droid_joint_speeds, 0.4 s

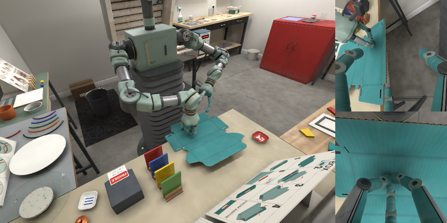R joints 73 17 -92 91 103 -100 47, 483 -33 876, 2 0 -100, 51 86 1, 0, tips 0 -6 145, 5 2 145, -5 2 145. L joints 17 61 -47 132 76 -42 71, 357 123 925, 31 -76 -57, -95 -24 -20, 118, tips 0 68 147, 59 -34 147, -52 -39 147. Torso joints 434. Base. Camera 987 -421 1549, -69 35 -63, 50 86 -7

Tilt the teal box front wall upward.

[0.00, 0.00, 0.00, 0.00, 0.00, 0.00, 0.00, 0.74, 0.000, 0.000, 0.000, 0.000, 0.000, 0.000, 0.000, 0.000, 0.000, 0.10, 0.00, -0.15, -0.47, 1.00, -0.04, -1.56, 0.16, 0.000, 0.000, 0.000, 0.000, 0.000, 0.000, -0.014, 0.013, 0.000, 0.000, 0.000, 0.000, 0.000]
